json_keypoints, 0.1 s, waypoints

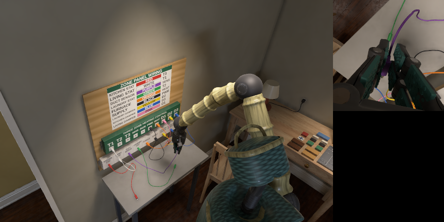R 659 -6 209, 2 -1 -100, 59 81 0, 12. Camera -235 454 1332, 72 -29 -63, -34 -94 5
{"arm": {"points": [657.6, -4.4, 329.2, 650.3, -18.7, 209.3, 668.7, 6.9, 209.2]}}

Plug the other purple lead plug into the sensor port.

{"arm": {"points": [682.1, 91.0, 379.2, 682.5, 81.0, 259.2, 685.4, 100.8, 259.3]}}
